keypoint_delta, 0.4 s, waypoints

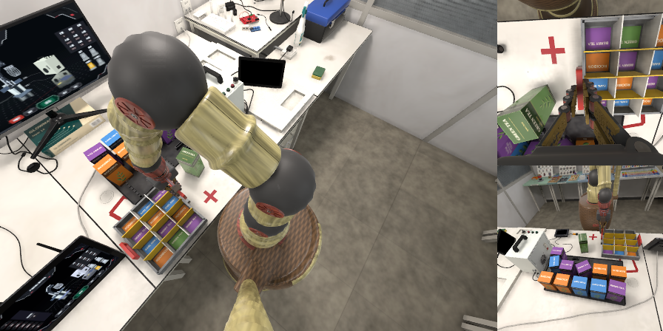R -305 805 289, 0 100 1, -61 1 -79, 11. Base. Camera 955, 0 89 45, 100 0 0

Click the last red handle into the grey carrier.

R502519500492501491505500508 B500500500
